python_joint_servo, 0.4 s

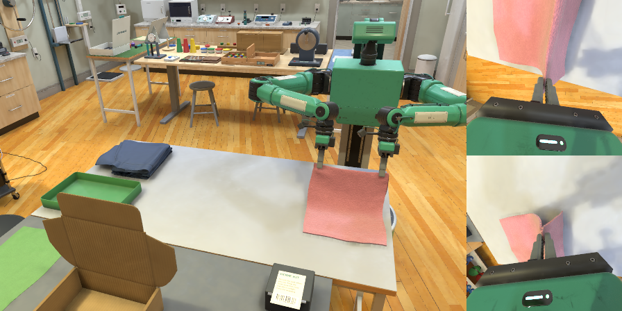R joints 100 33 -94 92 -96 83 -29, 680 -146 145, 26 -1 -96, -96 1 -26, 4. L joints 95 25 -88 88 80 -87 -28, 685 79 145, 27 0 -96, -96 2 -27, 6. Torso joints 528. Base. Camera 1943 -71 854, -83 -28 -47, -30 95 -3
right.servo_j([1.737, 0.573, -1.649, 1.608, -1.671, 1.451, -0.512])
right.gripper.move(0.004)
left.servo_j([1.650, 0.435, -1.528, 1.536, 1.391, -1.522, -0.489])
left.gripper.move(0.006)
torso.move(0.528)
base.move(0.000, 0.000, 0.000)

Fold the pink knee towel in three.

right.servo_j([1.763, 0.562, -1.642, 1.573, -1.742, 1.413, -0.525])
right.gripper.move(0.002)
left.servo_j([1.689, 0.418, -1.535, 1.493, 1.334, -1.475, -0.509])
left.gripper.move(0.007)
